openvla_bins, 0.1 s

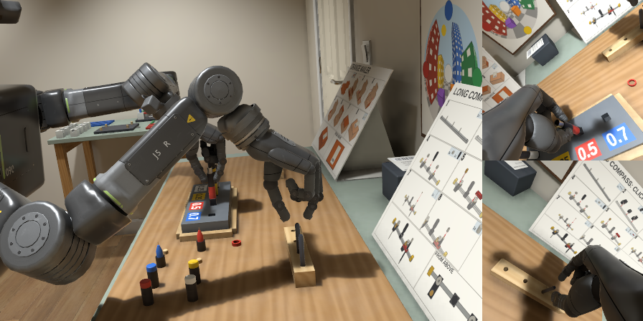R 85 79 750, 10 97 24, 100 -9 -2, 10, tips 15 30 124, 15 64 125, 6 44 75, -10 40 66, -21 39 60. L -64 32 1003, 10 96 25, -99 11 -2, 2, tips 15 -35 124, 16 -60 125, 6 -44 67, -10 -41 59, -21 -40 54. Base. Camera 371, -10 -97 -24

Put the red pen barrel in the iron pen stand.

128 128 128 128 128 128 25 128 128 128 128 128 128 128 128 128 128 128 128 128 128 128 128 130 128 128 128 128 1 128 128 128 128 128 128 128 128 128 128 128 128 128 128 128 128 128 128
